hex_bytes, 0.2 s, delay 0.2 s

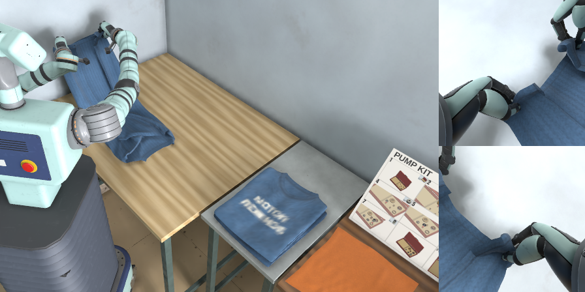R -479 882 1604, -50 67 55, -46 -74 49, 0, tips 13 31 105, 19 44 106, 1 41 106. L -614 882 1471, -35 67 66, 31 74 -59, 1, tips 15 -37 102, 19 -50 106, 3 -49 105. Base. Camera 1174, 3 69 72, 100 -5 0

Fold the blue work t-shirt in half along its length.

8017FE7ED800800800FFF8008008008008008008008008008008067E7800800800FFF8008008008008008008008008006CF6A5800
